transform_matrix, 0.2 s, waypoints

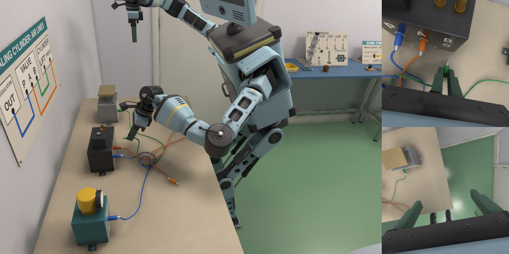R 550 -190 340, 0 -1 -100, 0 -100 1, 110. L 582 261 59, 43 -1 -90, 0 -100 1, 11. Base. Camera 536 1170 715, -18 -81 -56, -98 18 6
right matrix: 1.000 0.000 0.000 0.550 0.000 -1.000 -0.012 -0.190 0.000 0.012 -1.000 0.340; gripper: 0.110
left matrix: 0.905 0.001 0.425 0.582 0.004 -1.000 -0.005 0.261 0.425 0.007 -0.905 0.059; gripper: 0.011
base: 0.000 0.000 0.000

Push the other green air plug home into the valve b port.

left matrix: 0.905 0.002 0.426 0.594 0.005 -1.000 -0.006 0.266 0.426 0.007 -0.905 0.059; gripper: 0.000
